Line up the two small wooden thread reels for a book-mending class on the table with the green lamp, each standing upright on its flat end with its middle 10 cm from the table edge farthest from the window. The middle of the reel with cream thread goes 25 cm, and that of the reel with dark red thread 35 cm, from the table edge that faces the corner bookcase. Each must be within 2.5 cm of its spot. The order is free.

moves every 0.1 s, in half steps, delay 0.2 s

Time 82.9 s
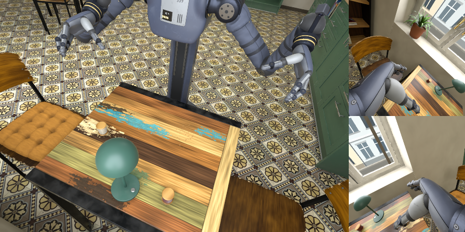C547 R434577392536554424411494454096t515488623i521606624m504606625r487607622l472604602e398608482 L586577366419550469452473583096t515512623i521394624m504394625r487393622l472396602e622613447

hold
Lm500502500
Li498500500m500519499r500511501l500502501
Li496500500m500544485r500542494l502524507
L500500500i495500500m501556462r502564467l506554496
Lm502542456r503552448l507562468
Li498500500m502519468r502524454l504539454
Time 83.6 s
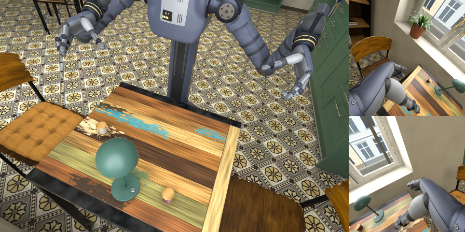C547 R434577392536554424411494454096t515488623i521606624m504606625r487607622l472604602e398608482 L586577366419550469452473583081t515512623i518394624m504438610r488435615l474421609e622613447

Lr501504475l502512462
Lm501502493
Lt500499500i499501500m500500495r500500496l501500495
L491506495t500491501i499509501l500500498
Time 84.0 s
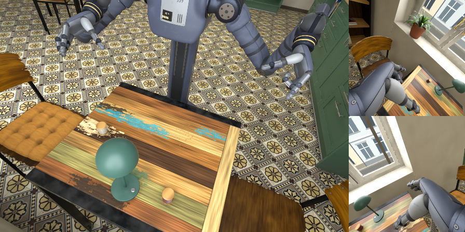C547 R434577392536554424411494454096t515488623i521606624m504606625r487607622l472604602e398608482 L587577366419550469452473583072t515512623i516395624m506457578r490460568l479461562e622613447

L480516482499500498500t500488501i500511501
L463528467497500497500t500492501i500508501l500500499
L448540454495500498500t500488502i500512502m500500499r500500499l501500498
L435548444494498496500t500495500i500505500m500501500r500500501l501500500
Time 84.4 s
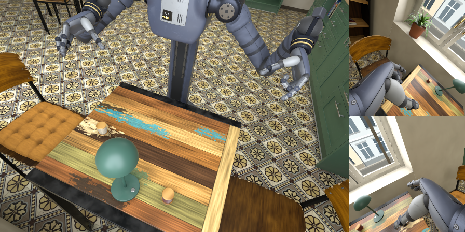C547 R434577392536554424411494454096t515488623i521606624m504606625r487607622l472604602e398608482 L582581362420551469452474584056t515502624i515405625m506456574r490460566l478461560e621614446

L431552439493498494500t500491501i500508501m500500499r500500499l500500499
L428554436491498495500t500481499i501518499m500500497r500499498l500500498
L426556437491498495500t500501499i500498499m500500501r500500501l500500501
L426556437491498493500t500494499i500506499m500500499r500499500l501500500
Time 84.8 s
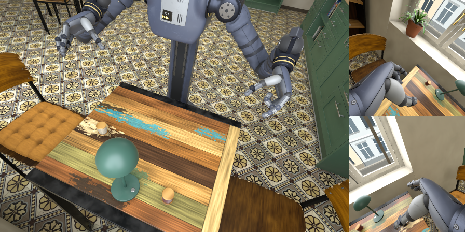C547 R434577392536554424411494454096t515488623i521606624m504606625r487607622l472604602e398608482 L568592349422552466450480584039t515491625i515417626m506456573r490460565l479461559e618616442

L426556437491498493500t500511499i500488499m500500502r500500502l500500501
L426556437491498493500
L426556437491498495500
L428556436491498495500t500503500i500497500
